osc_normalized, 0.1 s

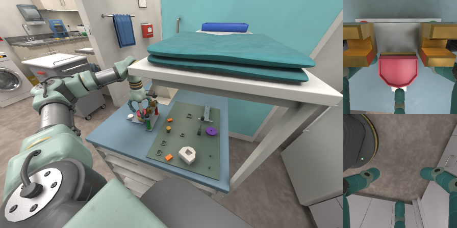R 233 -440 57, 0 0 -100, -3 -100 0, 70, tips 0 -43 147, 38 22 147, -37 21 147. L 416 468 74, 0 0 -100, -62 -78 0, 76, tips 0 46 147, 40 -24 147, -39 -23 146. Base. Head 34 40. Camera 93 48 480, 63 43 -65, 56 -83 0

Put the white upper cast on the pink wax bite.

[0.000, 0.000, 0.000, 0.000, 0.000, 0.000, 0.01, 0.000, 0.000, 0.000, 0.000, 0.000, 0.000, 0.000, 0.000, 0.000, -0.007, 0.001, 0.078, -0.115, -0.027, 0.000, -0.34, 0.000, 0.052, 0.000, 0.045, -0.025, 0.000, -0.045, -0.025, 0.000, 0.000, 0.000, 0.000, 0.000, 0.000]
